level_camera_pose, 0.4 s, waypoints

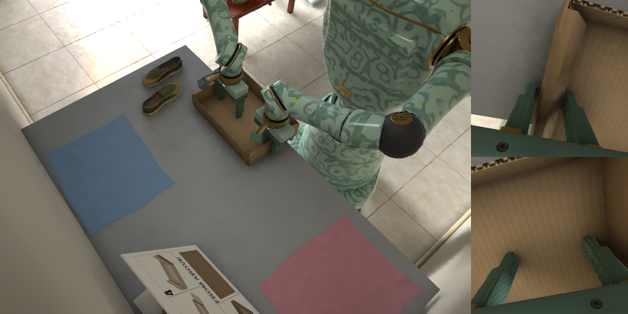R 1 911 749, 0 100 0, -60 0 80, 79. L 118 904 598, 0 100 1, -61 0 79, 32. Base. Camera 926, 2 85 52, 100 -2 0
R500728437500600500440500580079 L530726400500600501439500579032 B500500500

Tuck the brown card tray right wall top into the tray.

R500731438500600501440500580080 L530727398501600501439500579000
